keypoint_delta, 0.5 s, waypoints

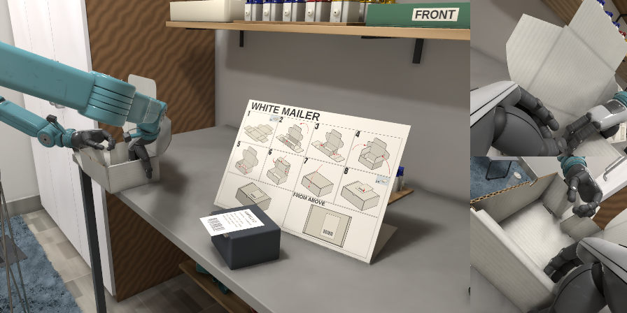R -269 436 1086, 14 99 -1, -63 10 77, 55, tips 15 15 125, 22 85 125, 4 84 126. L -409 388 1178, 64 20 -74, -77 11 -63, 10, tips 19 -35 124, 21 -62 126, 5 -56 123. Base. Camera 1269, 1 33 94, 100 -2 0

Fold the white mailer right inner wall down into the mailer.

R506511496496501503504500494t500506500i499500500m500500499 L499511504495498495503499500t497502500i500500500m498495502 B500500500
